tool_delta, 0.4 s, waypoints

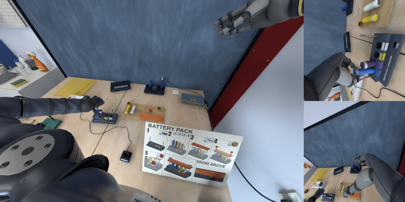R 211 71 386, -78 57 24, 29 0 96, 96, tips 15 -12 123, 21 106 124, 4 106 125, -13 107 122, -28 104 102. L -402 570 491, -60 76 24, -47 -10 -88, 10, tips 15 -28 124, 16 -62 126, 7 -44 66, -10 -42 58, -22 -41 53. Base. Head 29 46. Camera 681, 0 72 70, 100 0 0

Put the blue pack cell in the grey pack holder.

R500500500 L505507506508500493490t500494499i501506499m499499500r500500500l500500500 B500500500
